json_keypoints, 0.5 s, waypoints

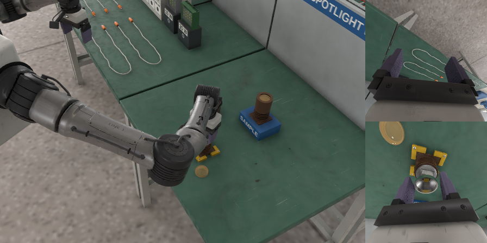R 444 -498 89, 0 0 -100, 2 100 0, 57. L 442 78 272, 0 0 -100, 0 100 0, 94. Base. Camera -301 -933 1062, 56 40 -73, 58 -81 0
{"right": {"points": [444.1, -497.8, 208.6, 442.9, -536.0, 88.6, 444.5, -459.5, 88.6]}, "left": {"points": [442.0, 77.5, 392.3, 442.0, 134.5, 272.3, 442.0, 20.5, 272.3]}, "base": [0.0, 0.0, 0.000]}

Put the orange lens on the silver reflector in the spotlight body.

{"right": {"points": [430.4, -505.1, 256.3, 435.0, -545.0, 136.2, 425.1, -465.1, 136.3]}}
